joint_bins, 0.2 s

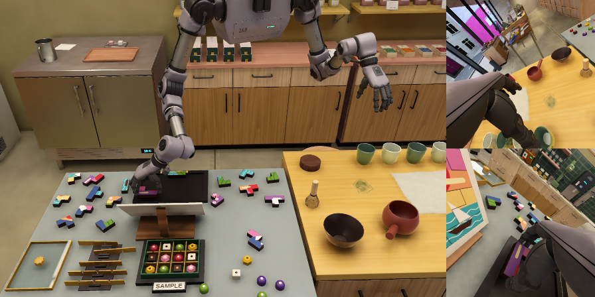R joints -9 23 81 -11 -86 113, 293 -547 36, 0 0 -100, -34 -94 0, 70, tips 15 3 124, 24 88 125, 5 88 125, -12 43 55, -28 40 50. L joints -1 22 137 17 -97 16, 419 321 311, 0 0 -100, -100 0 0, 96, tips 15 12 123, 26 -105 124, 5 -106 125, -16 -106 122, -40 -102 103. Torso joints 607. Base. Camera 1367 -635 953, -77 29 -57, 36 93 -1

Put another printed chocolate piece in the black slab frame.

129 127 125 127 130 128 147 128 128 128 128 128 128 128 128 128 128 128 128 128 128 128 128 128 128 128 128 128 255 128 128 128 128 128 128 128 128 128 128 128 128 128 128 128 128 128 128 128
